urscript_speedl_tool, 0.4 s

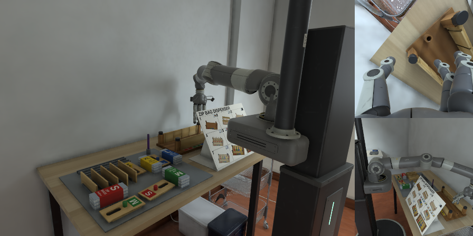R 156 371 1515, 0 100 -5, -6 -5 -100, 104, tips 0 -62 183, 30 104 172, 0 65 184, -30 106 171. Base. Camera 493, 0 24 97, 100 -2 0

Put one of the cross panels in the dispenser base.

speedl(in_tool([0.000, 0.000, 0.000, 0.00, 0.00, 0.00]), a=5)
rq_move(1)
set_thumb([0.000, -0.022, -0.005])
set_index([0.000, -0.005, 0.004])
set_middle([0.000, 0.027, -0.007])
set_ring([0.000, -0.021, 0.009])
set_base([0.000, 0.000, 0.000])
